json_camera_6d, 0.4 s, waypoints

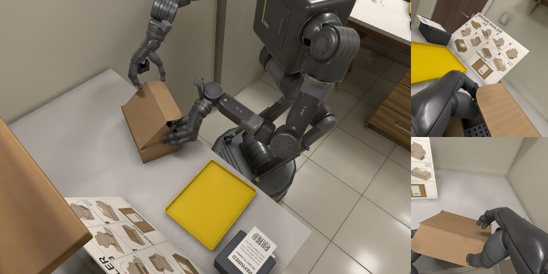R -182 -185 914, 19 81 55, -94 31 -13, 64, tips 15 7 125, 24 86 126, 6 86 125, -10 40 66, -21 39 60. L -129 0 914, -92 39 6, -30 -77 56, 0, tips 19 -41 124, 25 -54 127, 6 -53 124, -10 -44 56, -22 -42 50. Base. Camera 1664, 1 -58 -81
{"right": {"position": [-0.182, -0.185, 0.914], "rotation": [0.277, 0.491, -0.826, -0.941, 0.310, -0.132], "gripper": 0.064, "thumb": [0.015, 0.007, 0.125], "index": [0.024, 0.086, 0.126], "middle": [0.006, 0.086, 0.125], "ring": [-0.010, 0.040, 0.066], "little": [-0.021, 0.039, 0.060]}, "left": {"position": [-0.129, 0.000, 0.914], "rotation": [-0.266, -0.499, -0.825, -0.297, -0.772, 0.563], "gripper": 0.000, "thumb": [0.019, -0.041, 0.124], "index": [0.025, -0.054, 0.127], "middle": [0.006, -0.053, 0.124], "ring": [-0.010, -0.044, 0.056], "little": [-0.022, -0.042, 0.050]}, "base": [0.000, 0.000, 0.000]}

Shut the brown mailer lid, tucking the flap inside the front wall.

{"right": {"position": [-0.155, -0.117, 0.881], "rotation": [0.358, 0.539, -0.762, -0.897, 0.425, -0.121], "gripper": 0.063, "thumb": [0.015, 0.007, 0.125], "index": [0.023, 0.086, 0.126], "middle": [0.006, 0.086, 0.125], "ring": [-0.010, 0.040, 0.066], "little": [-0.021, 0.039, 0.060]}, "left": {"position": [-0.130, 0.002, 0.918], "rotation": [-0.268, -0.494, -0.827, -0.298, -0.774, 0.559], "gripper": 0.000, "thumb": [0.021, -0.075, 0.105], "index": [0.020, -0.038, 0.121], "middle": [0.005, -0.039, 0.116], "ring": [-0.010, -0.043, 0.056], "little": [-0.021, -0.041, 0.051]}, "base": [0.000, 0.000, 0.000]}
